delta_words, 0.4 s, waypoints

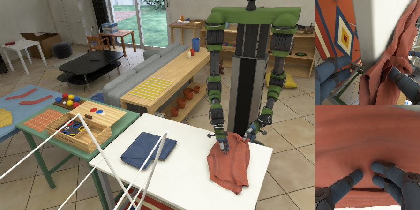R 329 1048 1117, 29 94 -18, 36 7 93, 12, tips 0 -15 145, 12 14 147, -12 14 146. L 488 1084 1222, -65 53 -54, -41 -85 -34, 53, tips 0 36 145, 12 -34 147, -12 -34 146. Base. Camera 1852, -5 52 85, 100 9 0

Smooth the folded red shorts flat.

R down 5 away 1 tipaway 0 open 2t500500500i500503501m500500500 L right 9 down 1 away 4 tipaway 0 close 1t500499501i500500500m500500500 B500500500
